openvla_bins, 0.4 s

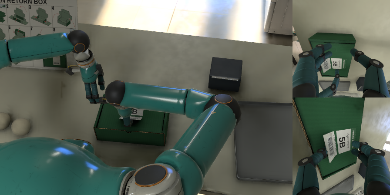R -51 44 1238, 13 24 96, 10 -97 23, 55, tips 0 -38 146, 12 34 147, -12 34 146. L -165 -15 1267, 19 67 72, 16 -74 65, 47, tips 0 32 145, 12 -32 147, -12 -31 146. Base. Camera 1061, -6 -66 -75

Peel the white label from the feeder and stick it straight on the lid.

127 133 123 123 127 129 108 128 129 128 128 128 128 128 128 128 128 128 128 128 128 128 95 128 128 128 128 128 128 128 128 128 128 128 128
